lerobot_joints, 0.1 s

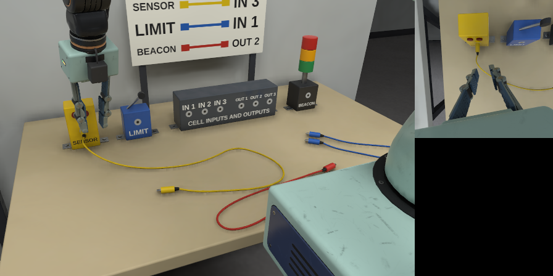R joints -40 51 -17 84 18 32 2, 602 304 915, 26 8 -96, 26 -97 -1, 32. Torso joints 421. Base. Camera -132 315 1250, 82 -31 -48, -36 -93 0
{"j1.pos": -40.4, "j2.pos": 51.2, "j3.pos": -17.0, "j4.pos": 83.6, "j5.pos": 17.9, "j6.pos": 32.3, "j7.pos": 2.4, "grip.pos": 23, "t1.pos": 420.9, "forward.pos": 0.0, "left.pos": 0.0, "turn_left.pos": 0.0}

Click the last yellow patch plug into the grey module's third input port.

{"j1.pos": -30.7, "j2.pos": 43.4, "j3.pos": -6.4, "j4.pos": 97.4, "j5.pos": 15.2, "j6.pos": 25.4, "j7.pos": -18.8, "grip.pos": 23, "t1.pos": 420.8, "forward.pos": 0.2, "left.pos": 0.0, "turn_left.pos": 0.0}
